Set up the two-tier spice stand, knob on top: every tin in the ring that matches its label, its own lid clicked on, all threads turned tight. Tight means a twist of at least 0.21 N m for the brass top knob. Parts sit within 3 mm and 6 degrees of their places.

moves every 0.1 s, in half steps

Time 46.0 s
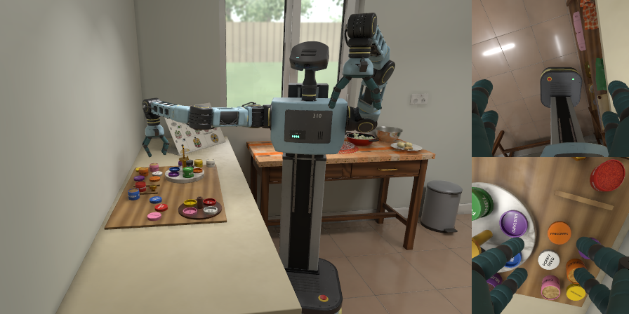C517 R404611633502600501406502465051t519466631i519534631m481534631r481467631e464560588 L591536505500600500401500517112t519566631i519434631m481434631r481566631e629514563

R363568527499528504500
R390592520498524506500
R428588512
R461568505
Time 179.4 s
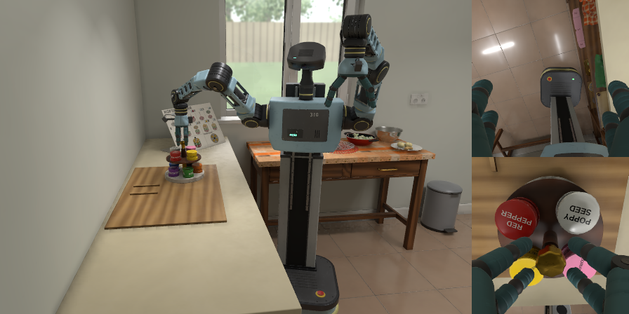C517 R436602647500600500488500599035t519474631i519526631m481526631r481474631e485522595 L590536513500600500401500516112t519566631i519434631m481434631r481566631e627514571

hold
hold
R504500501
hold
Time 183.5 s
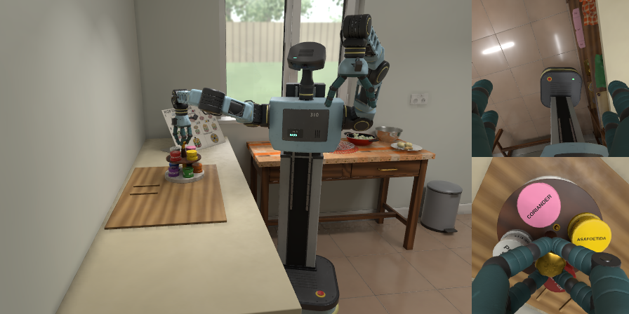C517 R436603647500600500560499420000t520496629i519506630m481510630r481490630e477545584 L590536513500600500401500516112t519566631i519434631m481434631r481566631e627514571

R498498499500640500500
R498498501500640500500
R499498502500640500500
R499498502500640500500
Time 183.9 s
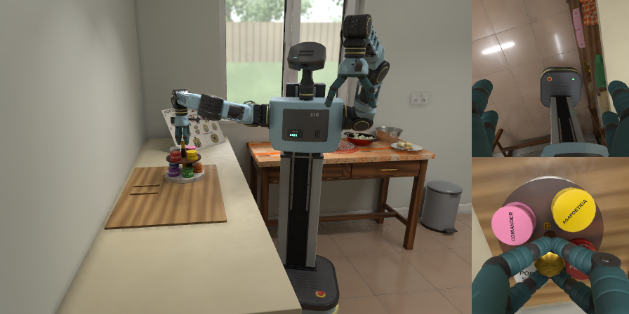C517 R436603647500600500485500401000t520496629i519506630m481508630r481491630e476550583 L590536513500600500401500516112t519566631i519434631m481434631r481566631e627514571

R499498502500640500500
R499498502500642500500
R499498502500642500500
R501498502500640500500
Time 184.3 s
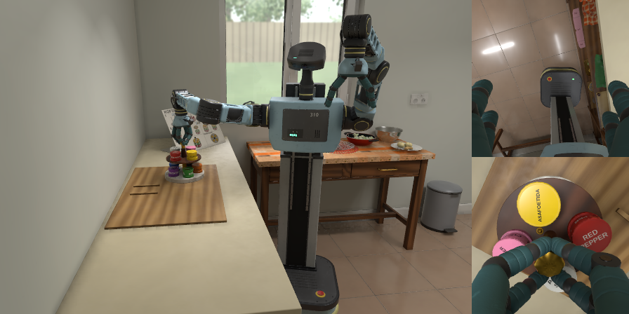C517 R436603647500600500419500441000t520496629i519506630m481508629r481491630e475555582 L590536513500600500401500516112t519566631i519434631m481434631r481566631e627514571

R501498502500640500500
R501498502500640500500
R501498502500640500500e494528500
R501498502500640500500
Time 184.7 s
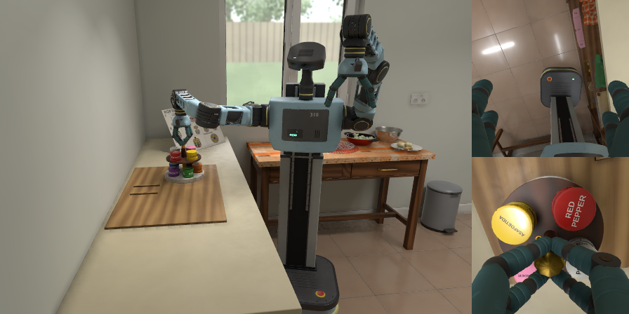C517 R436603647501600500401501515000t520496629i519506630m481508629r481491630e474558582 L589536513500600500401500516112t519566631i519434631m481434631r481566631e627514571

R501498502500626500500
R502498501500602500500
R502498501500568500500
R502498501500538500500
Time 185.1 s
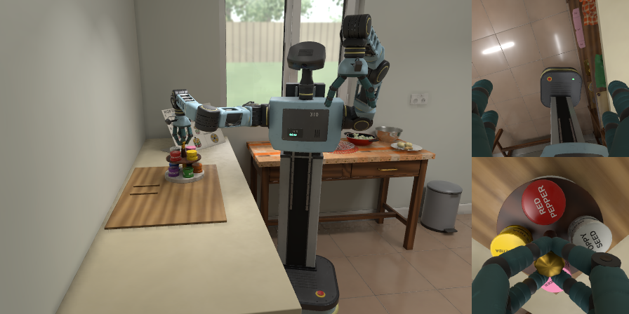C517 R436603647500600499428501569000t520496629i519506630m481508629r481491630e473561583 L589536513500600500401500516112t519566631i519434631m481434631r481566631e627514571

hold
hold
hold
hold
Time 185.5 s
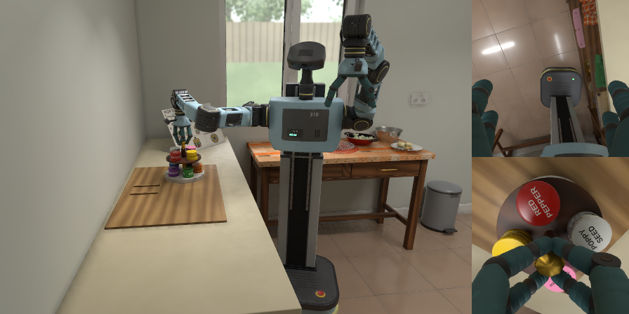C517 R436603647500600499433501574000t520496629i519506630m481508629r481491630e473561583 L589536513500600500401500516112t519566631i519434631m481434631r481566631e627514571

R502498501500496500500i500471480r500528483
R502498501500492500500t499510494i500481487m500482489r500519489
R502498501500482500500t499496500i500499497m500498498r500503498
R502498501500470500500t499487502i500510500m500509501r500493501
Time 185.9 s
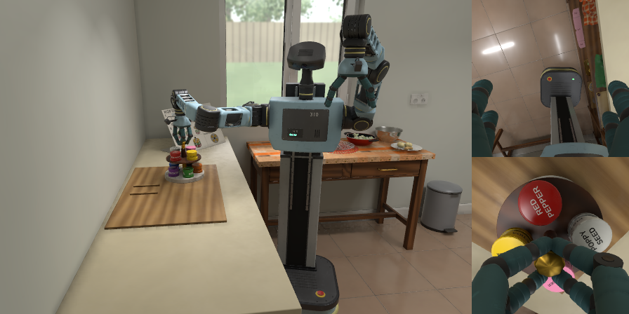C517 R436603647501600500429501571000t520495629i519508630m481509629r481489630e473561583 L589536513500600500401500516112t519566631i519434631m481434631r481566631e627514571

R502498501500446500500t499485502i500512501m500510501r500492501
R502498501499422502500t499485503i500513502m500511502r500491502
R501498502499396502500t499493501r500493501
R503498503500376500500t499499500i500503501m500502501r500497501
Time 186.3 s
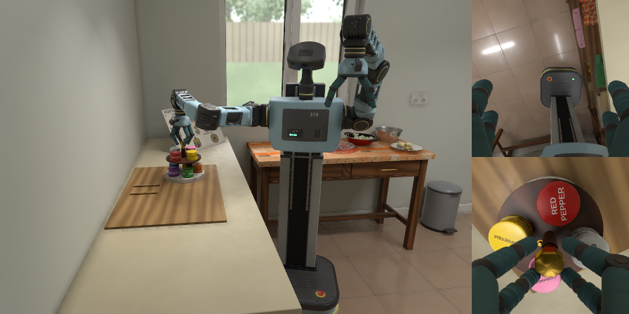C517 R436603647500600500405500533024t519479631i519520631m481520631r481481631e473560582 L589536513500600500401500516112t519566631i519434631m481434631r481566631e627514571

R503498503500364500500t500502500i500499500m500499500r500501500
R503498503500360500500
R502498501500358500500e504484501
R502498501500356500500t500501500
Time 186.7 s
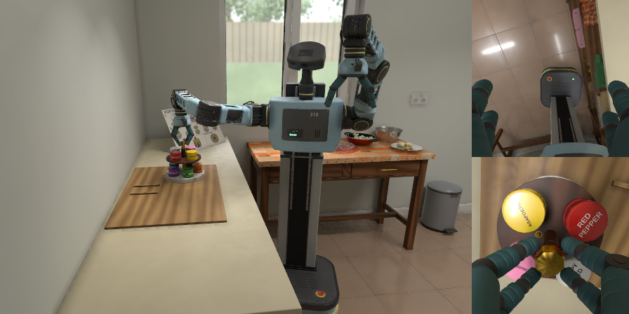C517 R436603647500600500410500456021t519481631i519519631m481518631r481482631e474556582 L590536513500600500401500516112t519566631i519434631m481434631r481566631e627514571

R502498501500356500500
R502498501500356500500
R503498503500356500500
R503500503500356500500
